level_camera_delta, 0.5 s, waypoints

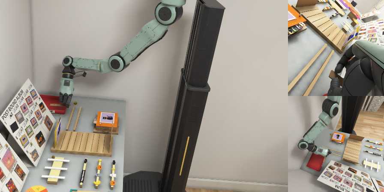R -341 996 1698, -7 100 -6, 10 -5 -99, 5, tips 22 38 128, 24 71 131, 8 53 76, -13 51 67. Base. Camera 1071, 6 46 89, 99 -12 0

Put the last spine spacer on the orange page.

R500440500500500500495t501506498i501495498m500500500r500500500 B500500500
